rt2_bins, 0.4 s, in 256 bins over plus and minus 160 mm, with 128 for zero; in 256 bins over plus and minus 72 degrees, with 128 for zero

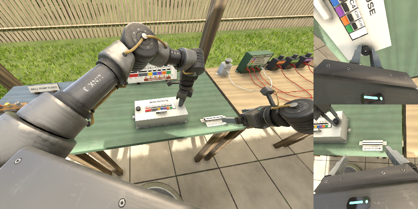R 509 -233 1036, 49 38 -79, 61 -79 0, 110. L 602 6 947, 0 0 -100, 98 -20 0, 25. Base. Head 16 49. Camera 125 21 1453, 63 18 -75, 28 -96 0

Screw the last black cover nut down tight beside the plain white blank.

0 128 128 128 128 128 128 0 129 128 128 128 128 45 216 128 128 128 128 128
